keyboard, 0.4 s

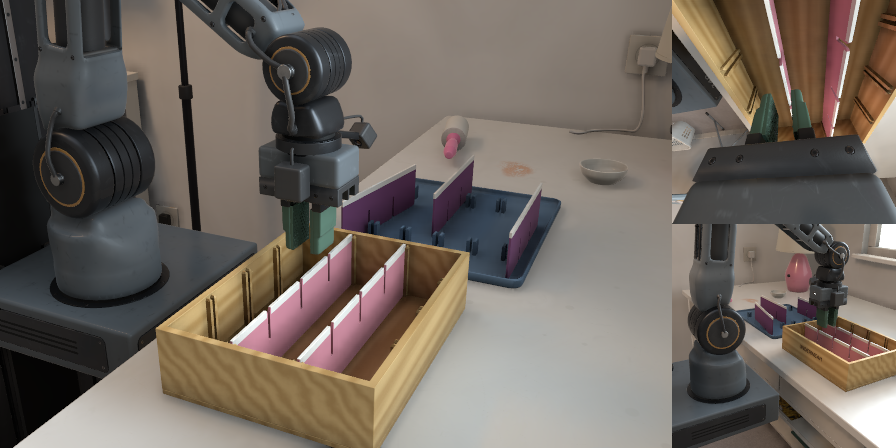R -29 323 735, 0 100 -1, 90 0 -44, 20. Base. Camera 440, 0 39 92, 100 0 0

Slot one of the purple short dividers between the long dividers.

> d29 w89 e2
